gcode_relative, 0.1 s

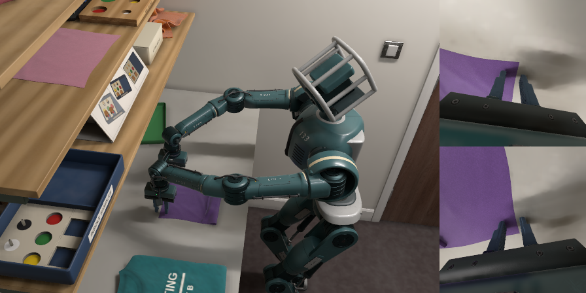R 600 -68 876, 0 1 -100, 99 -14 0, 28. L 628 124 878, 1 0 -100, 99 -15 1, 28. Base. Camera 425 1248 2166, -1 -76 -65, -100 -2 3

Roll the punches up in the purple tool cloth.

T1 G91 G1 X-0.5 Y-0.4 Z-2.2
T2 G91 G1 X0.2 Y-0.1 Z-1.4
